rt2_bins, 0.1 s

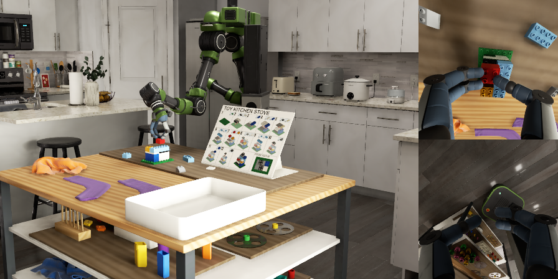R 346 -175 995, 0 0 -100, -79 -62 0, 21, tips 0 -19 129, 12 18 131, -12 18 131. L 197 708 984, 0 0 -100, -90 43 0, 14, tips 0 16 130, 12 -15 131, -12 -15 131. Base. Camera -762 2923 1410, 30 -94 -18, -95 -30 0

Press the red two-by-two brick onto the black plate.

0 128 128 128 128 128 128 214 128 128 128 128 128 128 128 128 128 129 128 127 129 129 128 255 128 128 128 128 128 128 128 128 128 128 128 128
